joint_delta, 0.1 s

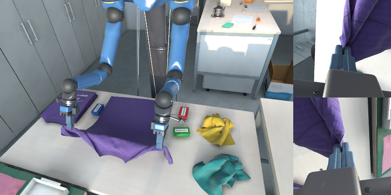R joints 4 35 77 2 -85 -94, 727 -252 976, 46 0 -89, 89 0 46, 3. L joints 3 35 78 1 -86 -93, 725 246 975, 45 0 -89, -89 -1 -45, 2. Torso joints 697. Base. Camera 1247 421 1713, -72 -30 -63, -32 95 -8

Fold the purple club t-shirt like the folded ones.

R498508464501550500498 L500508464501551499498 B500500500
